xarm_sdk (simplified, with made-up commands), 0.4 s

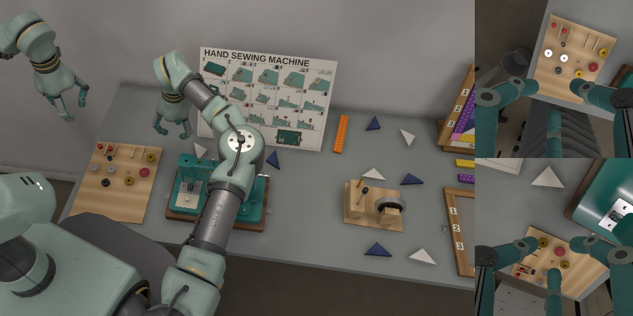R 540 109 185, 0 11 -99, -96 -27 -3, 41, tips 0 -29 147, 25 15 146, -25 15 146. L 411 337 285, 1 0 -100, 93 -37 0, 41, tips 0 29 147, 24 -14 146, -25 -14 146. Base. Camera 2 -353 1047, 51 25 -83, 45 -89 1
right.set_servo_cartesian([539.8, 108.5, 185.0, -178.2, 6.3, -74.4])
right.set_gripper_position(248)
right.move_thumb(0.0, -28.9, 146.7)
right.move_index(24.7, 14.5, 146.4)
right.move_middle(-24.7, 14.5, 146.4)
left.set_servo_cartesian([410.8, 337.1, 284.9, 179.7, -0.2, 68.2])
left.set_gripper_position(246)
left.move_thumb(0.0, 29.2, 146.7)
left.move_index(24.4, -14.1, 146.2)
left.move_middle(-24.5, -14.1, 146.0)
base.move(0.0, 0.0, 0.0)

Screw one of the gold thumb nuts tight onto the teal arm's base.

right.set_servo_cartesian([523.9, 189.9, 103.3, -175.9, 7.4, -65.2])
right.set_gripper_position(250)
right.move_thumb(0.0, -28.3, 146.0)
right.move_index(25.0, 14.8, 146.5)
right.move_middle(-25.0, 14.8, 146.5)
left.set_servo_cartesian([410.8, 336.8, 284.9, 179.8, -0.2, 68.2])
left.set_gripper_position(248)
left.move_thumb(0.0, 29.1, 146.4)
left.move_index(24.7, -14.2, 146.3)
left.move_middle(-24.9, -14.3, 146.1)
base.move(0.1, 0.1, 0.0)
